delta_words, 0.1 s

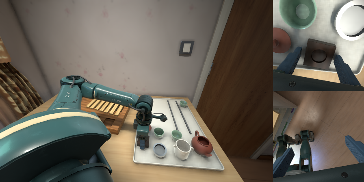R 456 157 -154, 0 100 0, 65 0 -76, 110. L 33 447 328, 0 100 0, -17 0 -98, 70. Base. Head 50 29. Camera 1272, 0 48 88, 100 0 0

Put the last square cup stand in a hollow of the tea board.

L right 0 close 25 B500500500 E500500
